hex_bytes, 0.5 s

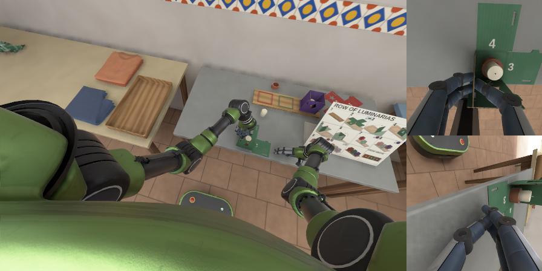R 475 897 321, -66 70 26, -65 -71 26, 0, tips 0 26 139, 12 22 155, -12 20 156. L 232 808 413, 0 100 0, 92 0 -38, 0, tips 0 6 143, 12 -7 145, -12 -6 145. Base. Camera 908, 0 90 44, 100 0 0

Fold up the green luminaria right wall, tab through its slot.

8007FC807800800800FFF80080980C80080080080080D7F67FD79681F6F0804813FFF80081380780080B7F3800800800800800800
